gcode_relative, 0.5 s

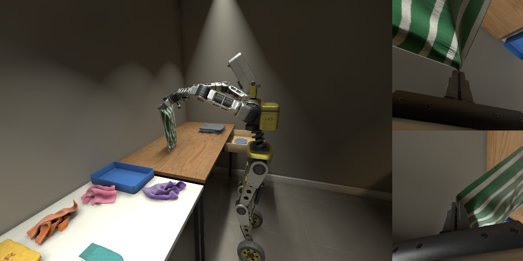R 723 -161 1262, 84 25 -48, -50 1 -87, 2. L 728 97 1235, 87 -1 -50, -16 94 -29, 3. Base. Camera 42 1211 1430, 32 -90 -29, -95 -32 -3

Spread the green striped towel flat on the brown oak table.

T1 G91 G1 X19.5 Y-1.0 Z-51.7 A-0.4 B-4.7 C-0.2 S5.0
T2 G91 G1 X19.2 Y-0.9 Z-61.8 A-0.3 B-5.0 C-0.2 S0.2
